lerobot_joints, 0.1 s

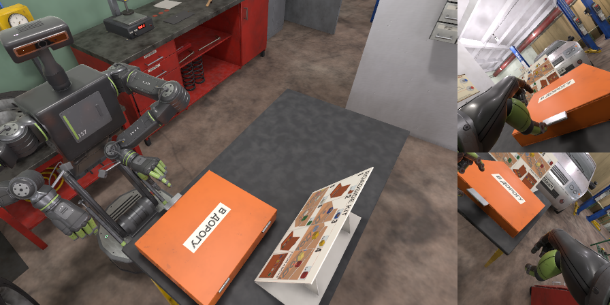R joints 80 79 -72 136 -113 72 -130, 397 -265 164, -1 0 -100, 99 16 -1, 14, tips 15 26 124, 15 68 126, 7 43 74, -10 40 66, -21 39 59. L joints 97 3 -118 121 20 -115 128, 457 -9 145, 66 9 -74, -74 -9 -67, 51, tips 15 -2 124, 15 -92 125, 6 -44 74, -10 -40 66, -22 -39 59. Torso joints 394. Base. Camera 1027 -315 932, -43 53 -73, 81 59 -5
{"right_j1.pos": 79.9, "right_j2.pos": 78.8, "right_j3.pos": -72.1, "right_j4.pos": 135.5, "right_j5.pos": -113.2, "right_j6.pos": 72.4, "right_j7.pos": -130.0, "right_grip.pos": 15, "right_thumb_x.pos": 14.7, "right_thumb_y.pos": 26.2, "right_thumb_z.pos": 124.3, "right_index_x.pos": 14.9, "right_index_y.pos": 67.7, "right_index_z.pos": 125.6, "right_middle_x.pos": 6.6, "right_middle_y.pos": 43.4, "right_middle_z.pos": 73.8, "right_ring_x.pos": -10.0, "right_ring_y.pos": 40.4, "right_ring_z.pos": 66.2, "right_little_x.pos": -21.5, "right_little_y.pos": 39.3, "right_little_z.pos": 59.5, "left_j1.pos": 96.5, "left_j2.pos": 2.7, "left_j3.pos": -118.5, "left_j4.pos": 121.2, "left_j5.pos": 19.6, "left_j6.pos": -115.5, "left_j7.pos": 127.7, "left_grip.pos": 53, "left_thumb_x.pos": 15.0, "left_thumb_y.pos": -2.0, "left_thumb_z.pos": 124.1, "left_index_x.pos": 14.7, "left_index_y.pos": -91.7, "left_index_z.pos": 125.1, "left_middle_x.pos": 5.7, "left_middle_y.pos": -43.9, "left_middle_z.pos": 74.3, "left_ring_x.pos": -9.8, "left_ring_y.pos": -40.3, "left_ring_z.pos": 65.9, "left_little_x.pos": -21.6, "left_little_y.pos": -39.4, "left_little_z.pos": 59.1, "t1.pos": 394.0, "forward.pos": 0.0, "left.pos": 0.0, "turn_left.pos": 0.0}

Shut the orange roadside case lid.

{"done": true}
